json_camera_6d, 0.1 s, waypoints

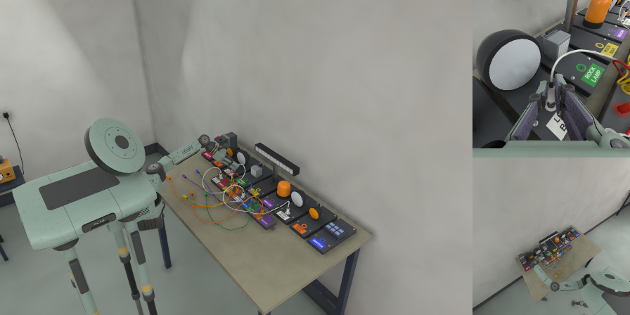R -5 49 2196, 79 60 16, -24 54 -81, 12. Base. Camera 1301, -1 -84 -55
{"arm": {"position": [-0.005, 0.049, 2.196], "rotation": [0.565, -0.599, -0.567, -0.244, 0.535, -0.809], "gripper": 0.012}, "base": [0.000, 0.000, 0.000]}

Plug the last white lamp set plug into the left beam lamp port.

{"arm": {"position": [-0.007, 0.054, 2.199], "rotation": [0.569, -0.591, -0.573, -0.255, 0.535, -0.805], "gripper": 0.000}, "base": [0.001, 0.000, -0.001]}
